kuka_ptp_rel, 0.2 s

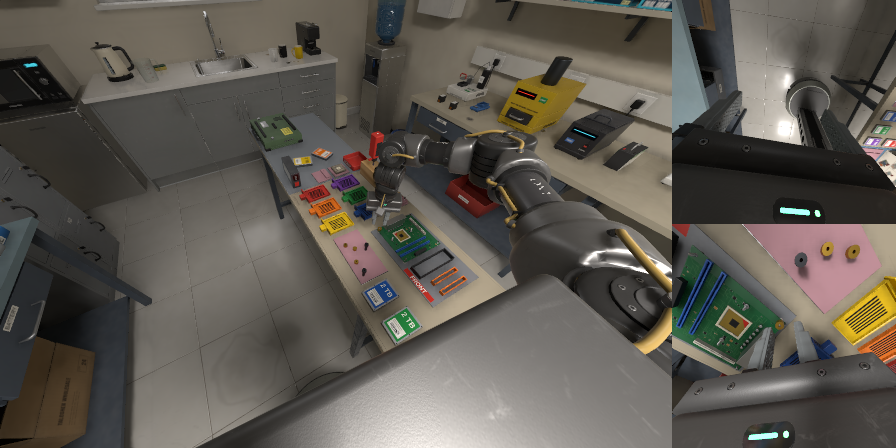R joints 78 44 -94 79 -76 -6 154, 550 -381 88, 0 0 -100, 48 88 0, 28. L joints -30 139 34 103 -72 38 136, 476 416 438, 0 0 -100, 0 -100 0, 110. Torso joints 873. Base. Camera 120 -30 704, 59 -25 -77, -39 -92 0

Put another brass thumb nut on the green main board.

R: PTP_REL {A1 2.27, A2 -1.45, A3 -4.52, A4 5.22, A5 2.18, A6 0.16, A7 -9.23}
L: PTP_REL {A1 0.13, A2 -0.13, A3 -0.01, A4 0.19, A5 -0.03, A6 -0.06, A7 0.05}
